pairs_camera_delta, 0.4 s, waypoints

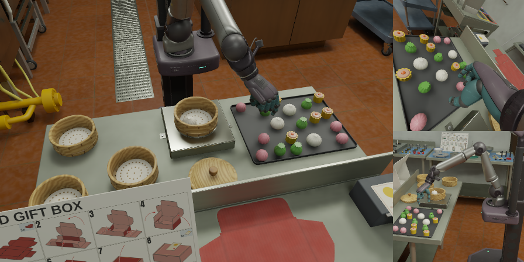R 225 -79 1004, 7 61 79, 78 46 -42, 39, tips 15 9 125, 15 84 126, 6 43 74, -10 40 66, -21 39 59. Base. Camera 775, 0 -69 -72

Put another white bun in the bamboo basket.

position x=+65 y=+17 z=+31 rotation rx=+4.8 ry=+2.5 rz=-4.1 grip=+1 thumb thumb_x=+0 thumb_y=-1 thumb_z=+0 index index_x=+0 index_y=+0 index_z=+0 middle middle_x=+0 middle_y=+0 middle_z=+0 ring ring_x=+0 ring_y=+0 ring_z=-1 little little_x=+0 little_y=+0 little_z=+0 | base forward=+0 left=+0 turn_left=+0.0
